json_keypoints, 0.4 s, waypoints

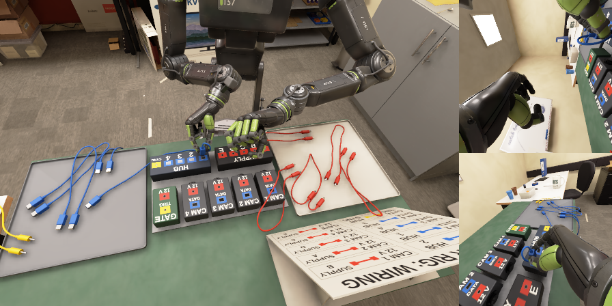R 455 -96 97, 71 17 -68, 28 -96 5, 3, tips 14 35 124, 16 60 126, 7 45 63, -10 43 55, -22 42 50. L 552 17 208, 92 -18 -36, -3 86 -51, 14, tips 17 -27 107, 17 -67 108, 6 -43 75, -10 -40 66, -22 -39 60. Base. Camera 831 -20 625, -57 1 -82, -5 100 5
{"right": {"points": [369.8, -116.9, 178.9, 451.9, -85.2, 96.5, 458.3, -107.2, 97.6], "thumb": [14.4, 34.6, 124.2], "index": [16.0, 59.9, 125.9], "middle": [6.6, 45.2, 62.7], "ring": [-10.0, 43.4, 55.4], "little": [-21.8, 42.0, 50.4]}, "left": {"points": [441.7, 38.9, 251.1, 551.1, 31.7, 199.5, 552.2, 3.0, 216.8], "thumb": [17.2, -26.7, 106.6], "index": [17.2, -67.2, 107.6], "middle": [6.1, -43.3, 74.5], "ring": [-9.9, -40.2, 66.1], "little": [-21.7, -38.9, 59.6]}, "base": [0.0, 0.0, 0.000]}

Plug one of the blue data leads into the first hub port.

{"right": {"points": [368.5, -114.4, 177.6, 452.5, -86.3, 96.0, 457.6, -105.5, 97.2], "thumb": [16.8, 49.4, 119.4], "index": [17.5, 44.3, 120.8], "middle": [6.6, 45.3, 62.7], "ring": [-10.3, 42.8, 55.5], "little": [-21.4, 42.0, 50.4]}, "left": {"points": [441.9, 37.9, 251.1, 551.3, 30.6, 199.6, 552.4, 2.2, 216.6], "thumb": [17.2, -26.5, 106.7], "index": [16.7, -66.8, 107.6], "middle": [6.0, -43.4, 74.7], "ring": [-10.0, -40.2, 66.4], "little": [-21.2, -38.7, 59.6]}}
